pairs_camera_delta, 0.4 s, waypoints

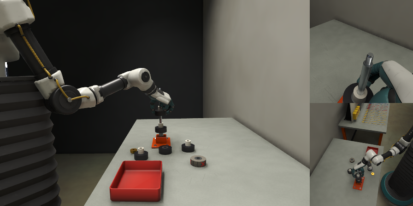R 28 39 984, -5 81 58, 98 -5 17, 52, tips 15 13 124, 24 79 125, 6 80 125, -10 42 56, -22 42 51. Base. Camera 344, -3 -99 -14

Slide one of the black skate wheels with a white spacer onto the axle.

position x=+1 y=+39 z=+6 rotation rx=+0.1 ry=+0.1 rz=-0.1 grip=-14 thumb thumb_x=-1 thumb_y=+4 thumb_z=+0 index index_x=+0 index_y=-2 index_z=+0 middle middle_x=+0 middle_y=-3 middle_z=+0 ring ring_x=+0 ring_y=+0 ring_z=+0 little little_x=+0 little_y=+0 little_z=+0 | base forward=+0 left=+0 turn_left=+0.0
